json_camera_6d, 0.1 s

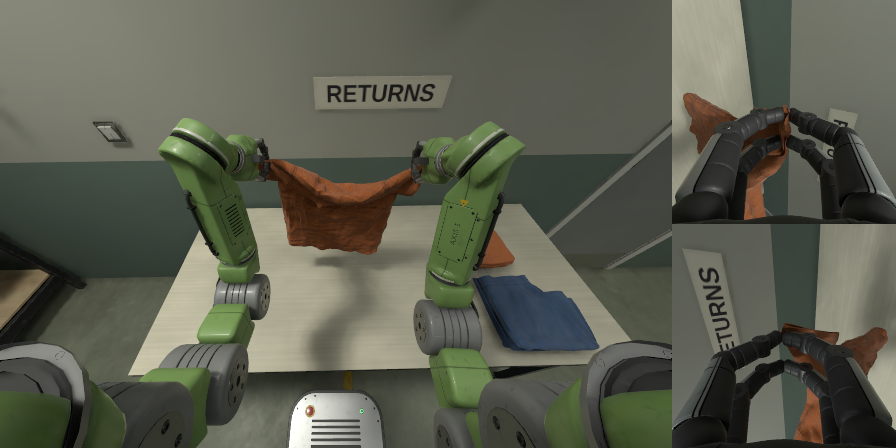R 217 -154 568, 2 -23 97, -1 97 23, 0, tips 19 -8 144, 18 5 142, -18 4 142, -18 -5 142. L -197 -161 573, 1 -23 97, 1 -97 -23, 0, tips 18 9 144, 18 -7 143, -18 -8 144, -18 9 144. Base. Head 0 49. Camera 887, 0 -66 -75
{"right": {"position": [0.217, -0.154, 0.568], "rotation": [1.000, 0.012, -0.018, -0.007, 0.973, 0.232], "gripper": 0.000, "thumb": [0.019, -0.008, 0.144], "index": [0.018, 0.005, 0.142], "middle": [-0.018, 0.004, 0.142], "ring": [-0.018, -0.005, 0.142]}, "left": {"position": [-0.197, -0.161, 0.573], "rotation": [-1.000, -0.017, 0.011, 0.014, -0.973, -0.230], "gripper": 0.000, "thumb": [0.018, 0.009, 0.144], "index": [0.018, -0.007, 0.143], "middle": [-0.018, -0.008, 0.144], "ring": [-0.018, 0.009, 0.144]}, "base": [0.000, 0.000, 0.000], "head": [-0.001, 0.850]}

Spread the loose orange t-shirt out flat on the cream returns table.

{"right": {"position": [0.214, -0.154, 0.568], "rotation": [1.000, 0.010, -0.021, -0.005, 0.973, 0.232], "gripper": 0.000, "thumb": [0.019, 0.018, 0.128], "index": [0.018, -0.028, 0.119], "middle": [-0.018, -0.028, 0.119], "ring": [-0.018, 0.028, 0.119]}, "left": {"position": [-0.200, -0.160, 0.574], "rotation": [-1.000, -0.013, 0.014, 0.010, -0.973, -0.230], "gripper": 0.000, "thumb": [0.019, -0.017, 0.128], "index": [0.018, 0.027, 0.118], "middle": [-0.018, 0.029, 0.118], "ring": [-0.018, -0.028, 0.118]}, "base": [0.000, -0.009, -0.002], "head": [-0.001, 0.852]}
